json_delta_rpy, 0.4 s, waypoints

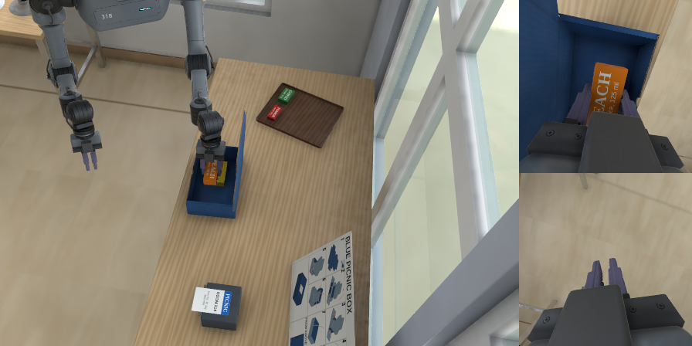R 457 -262 912, 36 -11 -93, -4 -99 10, 15. L 610 130 908, 20 -8 -98, -44 -90 -2, 45. Base. Camera 1577 -118 2324, -52 23 -82, 35 94 4

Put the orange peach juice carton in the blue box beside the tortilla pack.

{"right": {"position": {"x": 0.0, "y": 0.2, "z": -0.1}, "rotation": {"roll": 0.1, "pitch": 0.1, "yaw": 0.0}}, "left": {"position": {"x": 31.9, "y": -12.8, "z": -54.4}, "rotation": {"roll": -0.9, "pitch": 0.8, "yaw": 0.2}, "grip": 0.45}, "base": {"forward": 0.0, "left": 0.1, "turn_left": 0.0}}
